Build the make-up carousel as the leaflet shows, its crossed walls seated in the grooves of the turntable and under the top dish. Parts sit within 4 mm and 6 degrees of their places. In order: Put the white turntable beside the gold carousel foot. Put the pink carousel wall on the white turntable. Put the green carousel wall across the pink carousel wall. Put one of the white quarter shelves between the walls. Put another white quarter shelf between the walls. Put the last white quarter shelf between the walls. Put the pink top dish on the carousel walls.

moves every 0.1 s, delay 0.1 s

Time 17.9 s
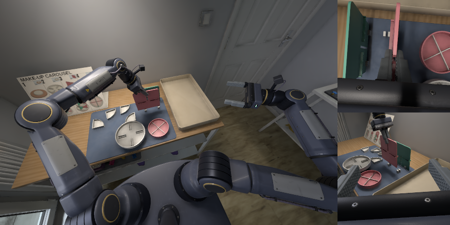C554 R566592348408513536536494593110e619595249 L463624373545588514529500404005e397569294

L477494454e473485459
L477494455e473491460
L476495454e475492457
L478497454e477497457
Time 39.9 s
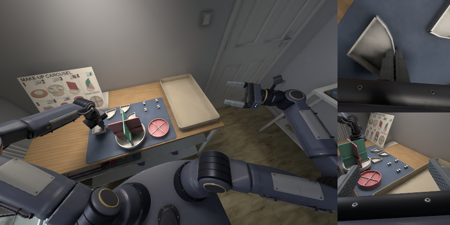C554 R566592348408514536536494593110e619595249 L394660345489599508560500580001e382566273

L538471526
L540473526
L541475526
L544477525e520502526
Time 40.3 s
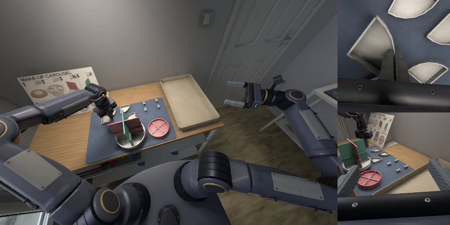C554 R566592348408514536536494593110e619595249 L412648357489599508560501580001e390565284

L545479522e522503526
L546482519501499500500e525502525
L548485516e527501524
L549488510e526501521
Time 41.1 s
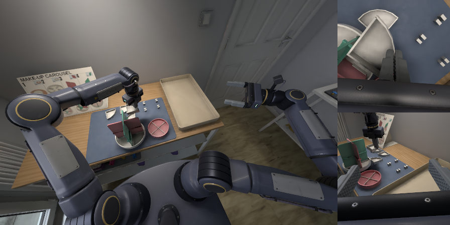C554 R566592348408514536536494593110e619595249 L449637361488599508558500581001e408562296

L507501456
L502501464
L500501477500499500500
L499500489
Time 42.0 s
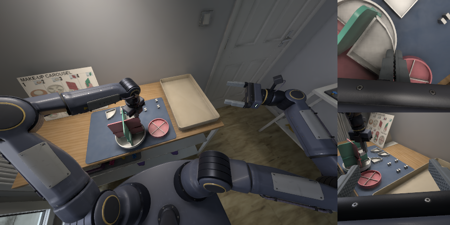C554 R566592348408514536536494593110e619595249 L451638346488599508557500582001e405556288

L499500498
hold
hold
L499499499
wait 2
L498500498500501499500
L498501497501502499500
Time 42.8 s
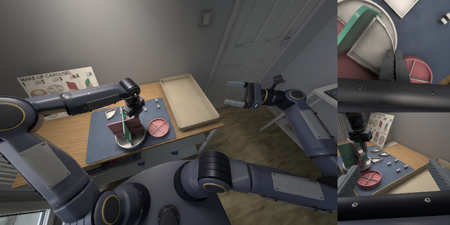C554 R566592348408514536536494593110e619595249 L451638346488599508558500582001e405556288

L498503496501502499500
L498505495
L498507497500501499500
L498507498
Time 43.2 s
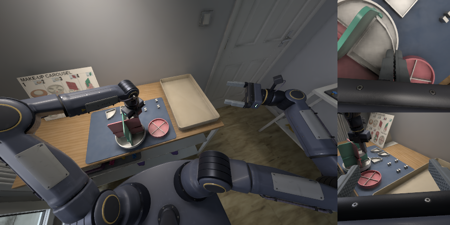C554 R566592348408514536536494593110e619595249 L451640344490599509560499580001e403556287

L499506498
L499504499
hold
L499500499
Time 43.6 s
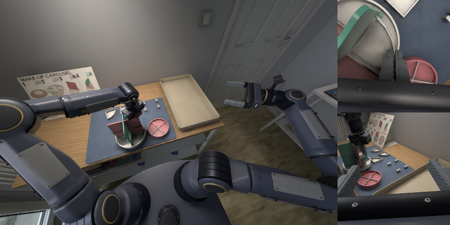C554 R566592348408514536536494593110e619595249 L450642344490599509560499580001e403557288

hold
hold
L500500499501500500523
hold
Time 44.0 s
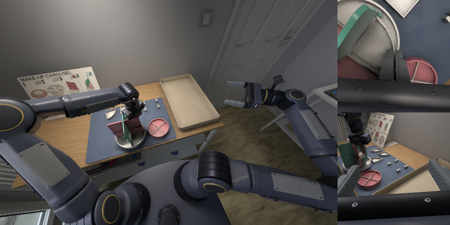C554 R566592348408514536536494593110e619595249 L450642344490599510560498580001e403557288

hold
hold
hold
hold
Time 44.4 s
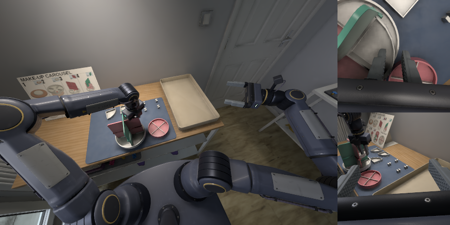C554 R566592348408514536536494593110e619595249 L450643344490599510560498580024e403557288

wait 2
L499492498
L498485499
L495483505500503500500
L491486513500507500500
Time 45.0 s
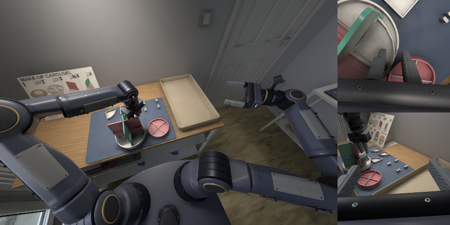C554 R566592348408513536536494593110e619595249 L450638345490599510560498580024e403556286

L484491524500511501500e493510507
L476496531501515501500
L468504533501517501500
L464511529501518501500
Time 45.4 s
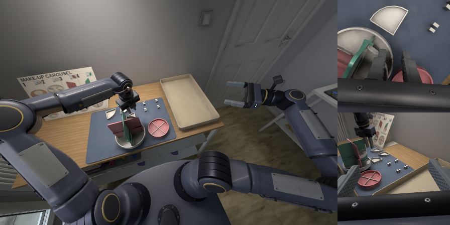C554 R566592348408514536536494593110e619595249 L440636358491599512576499565024e399561289

L461515525502518502500
L459517521502518501500
L458519517502519501500
L458522516502519501500
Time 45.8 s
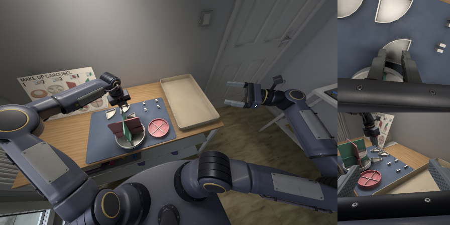C554 R566592348408514536536494593110e619595249 L423644368494598516591499541024e392569290

L459522515502519501500
L461521514502518501500
L467518512502515501500
L474515509502512500500
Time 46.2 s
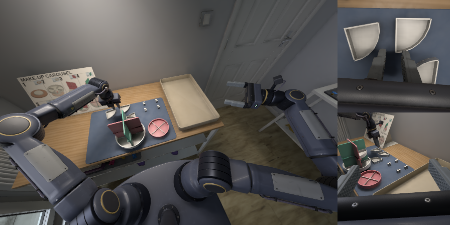C554 R566592348408514536536494593110e619595249 L407654375497598520599499516024e385579290

L482510506501508500500
L488506503501505501500
L495502501
L498500500500501500500
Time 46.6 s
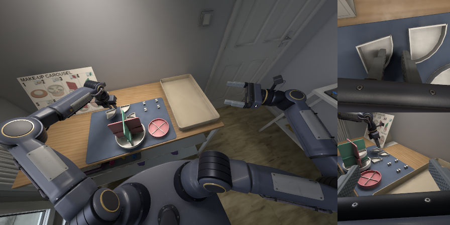C554 R566592348408514536536494593110e619595249 L401657377499598521600500507024e383583290

hold
L500499499
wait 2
L499503499
L499508498
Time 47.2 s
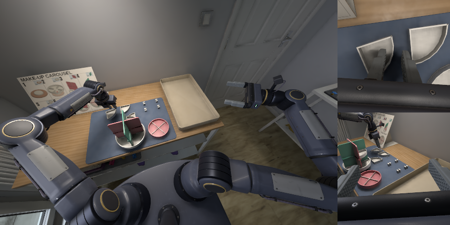C554 R566592348408514536536494593110e619595249 L401657377499598521600500507024e383583291

L500514498
L500518498501499501500
L500519499
L500516499500500500500
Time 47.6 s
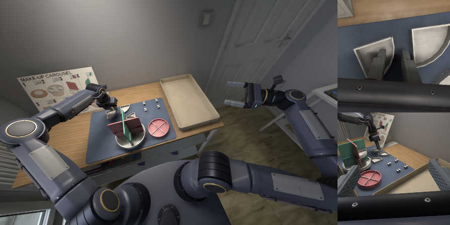C554 R566592348408514536536494593110e619595249 L401663377498598521600500508024e383585291

L500510499
L500505499
L500502499
hold
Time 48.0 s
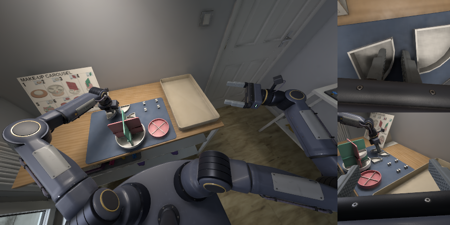C554 R566592348408514536536494593110e619595249 L401668377498598521600500508024e382588292

L499499499
hold
L499499499500500500476
L500499499
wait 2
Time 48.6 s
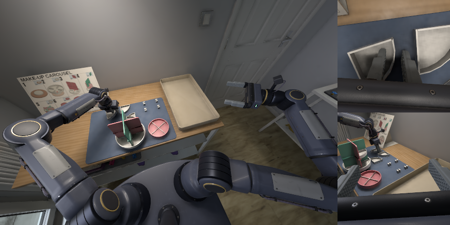C554 R566592348408514536536494593110e619595249 L401668377498598521600500508024e382588292

hold
hold
hold
hold
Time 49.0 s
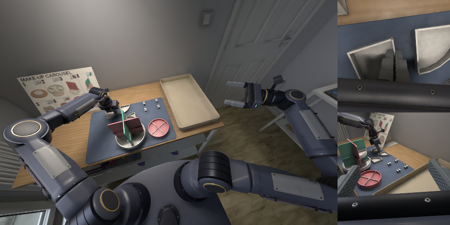C554 R566592348408514536536494593110e619595249 L401668377498598521600500507002e382588292

L500492499
L501482497
L506469491
L511461485e500477485
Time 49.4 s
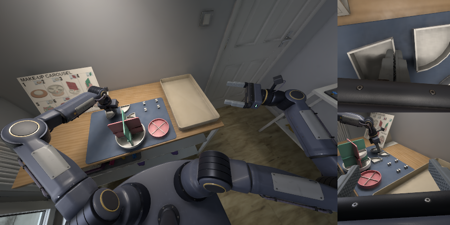C554 R566592348408514536536494593110e619595249 L402663376498598521600500508002e383583290

L516458479500501500500e500474481
L519457475e502471479
L521459473500501500500e503471478
L522461472500501500500
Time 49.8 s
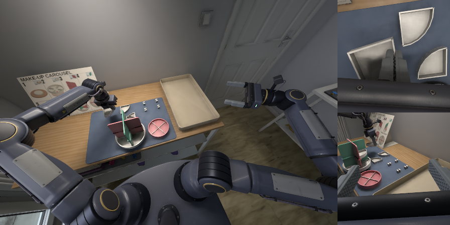C554 R566592348408513536536494593110e619595249 L409645367498598521600500507002e383571281

L523462471500502500500
L525463470
L527465470499502500500
L529467471
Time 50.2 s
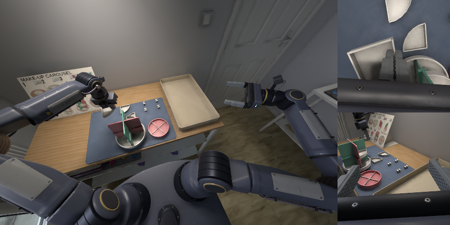C554 R566592348408514536536494593110e619595249 L419628355498598522600501504002e387559271

L533472471500502499500
L536477470500502499500
L540482470499502500500
L542488472499502500500
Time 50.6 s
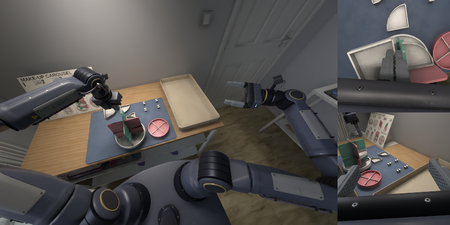C554 R566592348408513536536494593110e619595249 L434617342499598522600500501002e393550264

L545494472500503500500
L544499473500503499500e510494503
L543506475500503499500
L540513477500503500500
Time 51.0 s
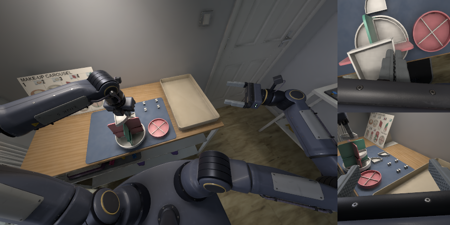C554 R566592348408514536536494593110e619595249 L454615330500598521600500497002e398547265

L526522484500503500500
L512530492500503499500
L498536499499502499500
L490538503499502500500
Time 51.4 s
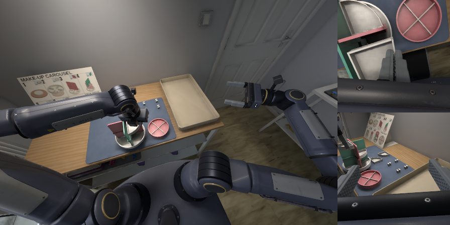C554 R566592348408514536536494593110e619595249 L463627325501598521600500493002e399549272

L490529503
L493518502
L496508500
hold
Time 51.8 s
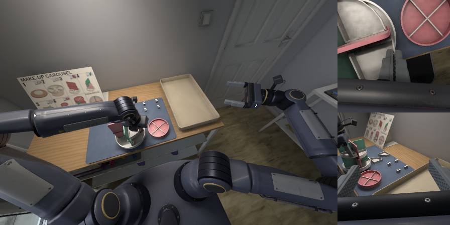C554 R566592348408514536536494593110e619595249 L460638326501598520600501492002e398552275

hold
hold
L499500499501501499500
L497501500
L496503500e496504501
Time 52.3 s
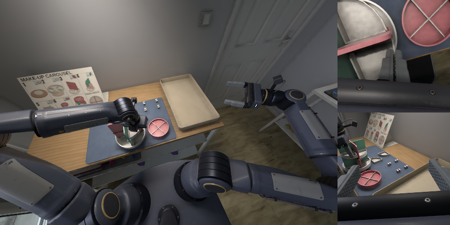C554 R566592348408513536536494593110e619595249 L459638326502598521600500491002e397552274

L496505499
L497507499
L498507499
L499506499
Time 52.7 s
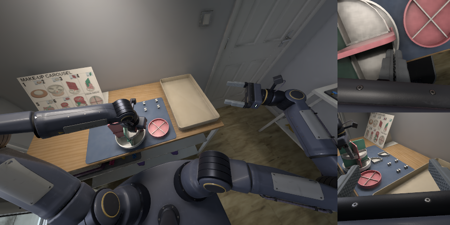C554 R566592348408513536536494593110e619595249 L458641327502598521600500491002e396553275

L500505499
hold
hold
hold
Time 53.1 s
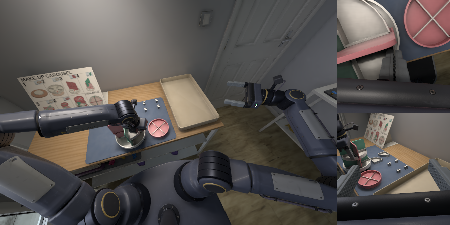C554 R566592348408513536536494593110e619595249 L458642326501598520600500491002e396554277

L499501500501500499522
hold
hold
hold
L499500499
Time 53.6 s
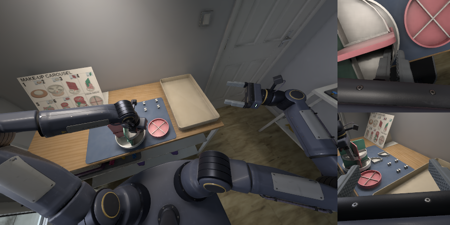C554 R566592348408513536536494593110e619595249 L458642326502598520600500491023e396554277

hold
hold
hold
L499493499
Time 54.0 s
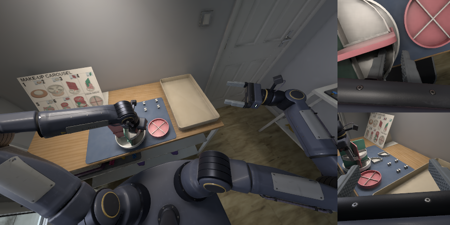C554 R566592348408514536536494593110e619595249 L458642326502598521600500491024e396554276

L501486499
L509484500501501500500
L518487502500502500500
L525492511500504500500
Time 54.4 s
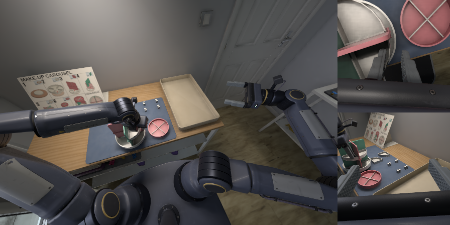C554 R566592348408514536536494593110e619595249 L462637327502598521599500490024e398552276

L527497521500507500500
L515501533500509500500
L499504541500510500500
L484507543500510500500e491524519
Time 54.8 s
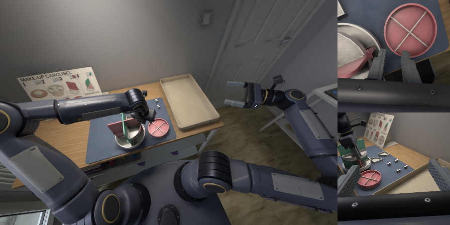C554 R566592348408514536536494593110e619595249 L469637340505598520597500477024e402558289

L473509542501510500500e486525514
L467511539501510499500
L464512536501510500500
L463513532501509500500
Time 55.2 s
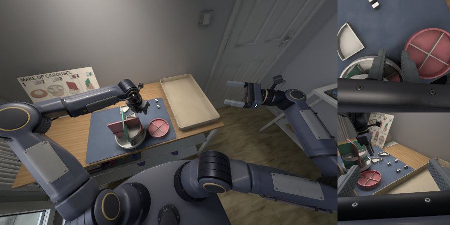C554 R566592348408514536536494593110e619595249 L456642358508598519593500463024e396569293

L461515530501509500500
L458518524500510500500
L458519516500511500500
L461520505501510500500
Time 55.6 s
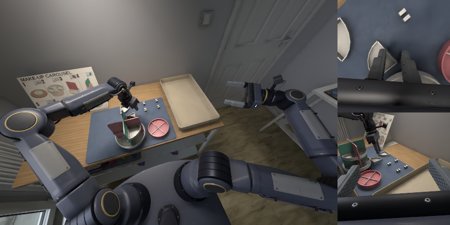C554 R566592348408514536536494593110e619595249 L439650369511598518586499449024e389579295

L467519496501509500500
L478514492501506500500
L486509493500503500500
L494503496
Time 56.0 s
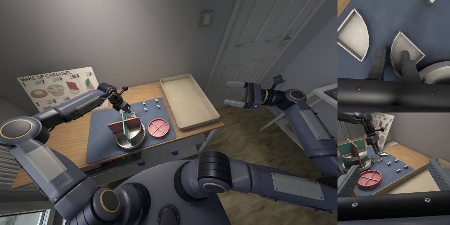C554 R566592348408514536536494593110e619595249 L429656368513598517581500441024e383583291

hold
hold
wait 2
L500503499
L499508499501501501500
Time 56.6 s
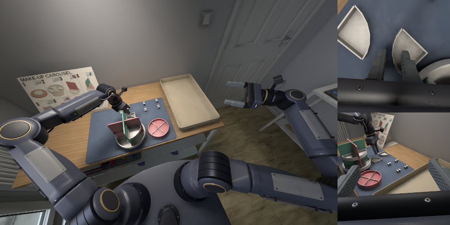C554 R566592348408514536536494593110e619595249 L428657367513598517581499441024e383583291

L499515499
L499519499
L499519499
L499516499
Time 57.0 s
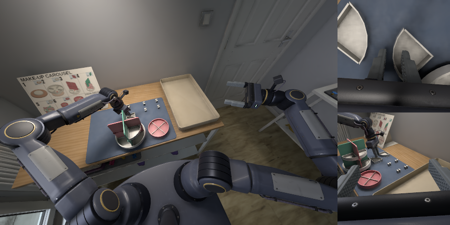C554 R566592348408514536536494593110e619595249 L428665367512598517581501441024e383587292

L500510499
L500505499
L500501499
hold
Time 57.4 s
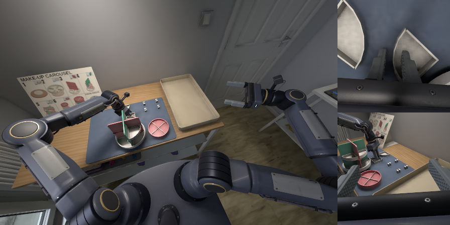C554 R566592348408514536536494593110e619595249 L428668367512598517580501441024e382588292

hold
hold
L499499499500500500476
hold
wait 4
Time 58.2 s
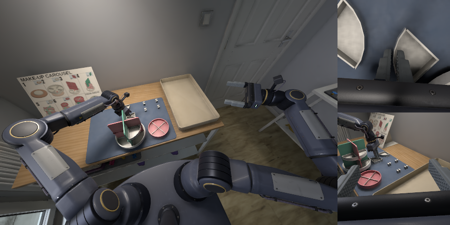C554 R566592348408514536536494593110e619595249 L428668367512598517581501441002e382588292

hold
hold
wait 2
L499494499e499502500
L497487501
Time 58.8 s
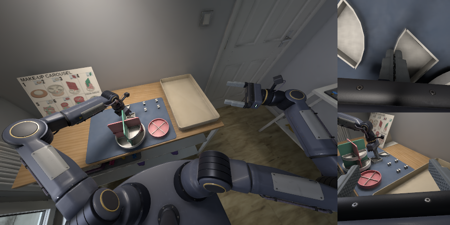C554 R566592348408514536536494593110e619595249 L428667367512598517580501441001e382588292

L489484505
L481483506
L477481496499499500500
L476476484
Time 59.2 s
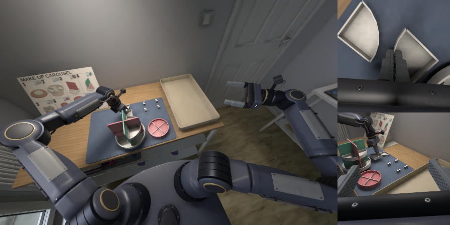C554 R566592348408514536536494593110e619595249 L422661369512598517581500441001e382587291

L479472472
L483470464
L495471460500499500500
L506472459
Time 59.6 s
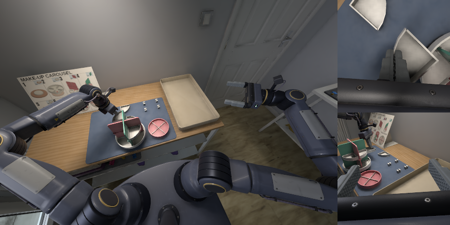C554 R566592348408513536536494593110e619595249 L414647355512598517581501442001e376575274

L516475463
L521479469499499500500
L518486480
L513491488
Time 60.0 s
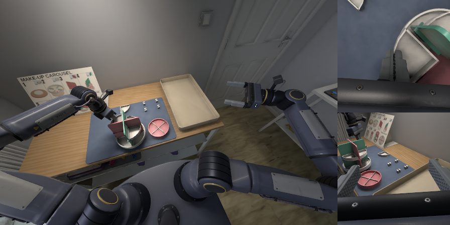C554 R566592348408513536536494593110e619595249 L421639342511598517582501443001e378566265

L507496494
L502499497
hold
hold
L500500499
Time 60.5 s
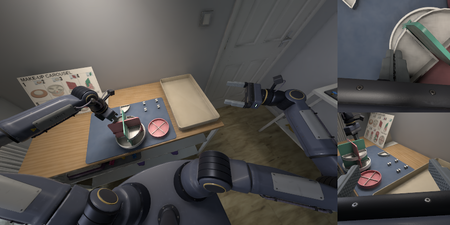C554 R566592348408514536536494593110e619595249 L423638340511598517582500443001e379564264

L501502498
L503504498
L503505498501500500500
L502506498
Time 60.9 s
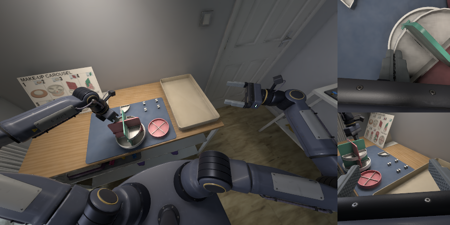C554 R566592348408514536536494593110e619595249 L424639340511598517582501443001e379565264

L500507498
L500506499
L499505499
hold
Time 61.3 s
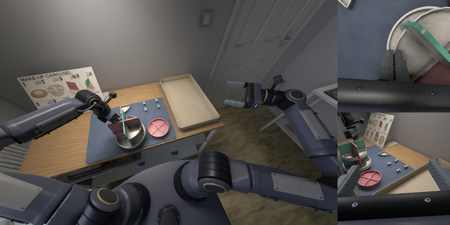C554 R566592348408514536536494593110e619595249 L424642340511598517582501443001e378565265

hold
hold
L500500499500500500523
hold
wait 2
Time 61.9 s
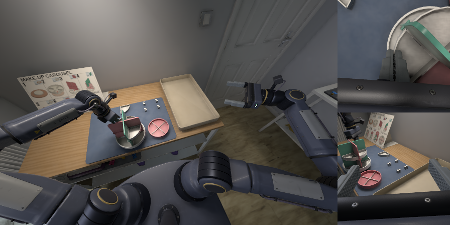C554 R566592348408514536536494593110e619595249 L424642340511598518582501443010e378566265

hold
hold
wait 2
L499491499
L499484500e501498497
